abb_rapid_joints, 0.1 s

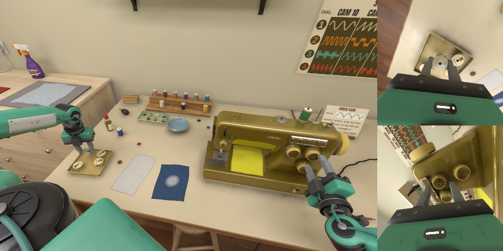R joints 90 33 -126 113 -33 -65 -129, 653 -58 202, 91 42 0, -11 24 -97, 50. L joints 84 105 -109 90 -88 65 -147, 303 754 53, 0 0 -100, 75 -66 0, 38. Torso joints 606. Base. Head 36 39. Camera 123 53 658, 63 46 -63, 59 -81 0
T_ROB_R: MoveAbsJ [90.3,33.0,-125.7,113.4,-32.9,-65.0,-128.5], vmax, fine, tool0;
T_ROB_R: g_MoveTo 49.8;
T_ROB_L: MoveAbsJ [84.0,105.4,-109.1,90.1,-88.5,64.8,-147.2], vmax, fine, tool0;
T_ROB_L: g_MoveTo 37.6;
Set_torso [606.0];
Set_base [0.0,0.0,0.0];
Set_head [36.1,39.0];

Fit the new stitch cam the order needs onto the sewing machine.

T_ROB_R: MoveAbsJ [90.3,33.0,-125.7,113.3,-32.9,-65.0,-128.5], vmax, fine, tool0;
T_ROB_L: MoveAbsJ [86.8,106.5,-105.0,95.7,-90.8,71.6,-144.6], vmax, fine, tool0;
T_ROB_L: g_MoveTo 19.9;
